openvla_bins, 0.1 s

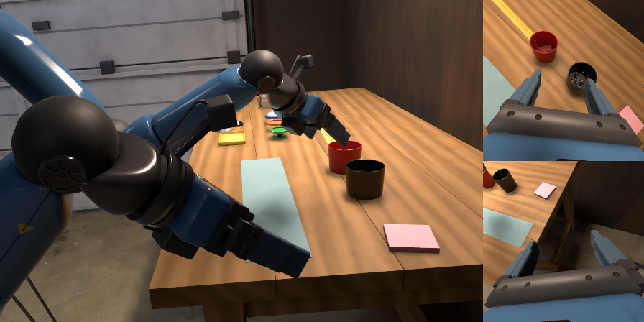R 25 84 437, 71 43 55, 49 25 -83, 94. L 177 -56 846, 64 44 63, 61 22 -76, 77. Camera 377, -8 -94 -33

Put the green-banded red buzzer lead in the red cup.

128 128 128 128 128 128 255 121 130 114 129 126 125 245
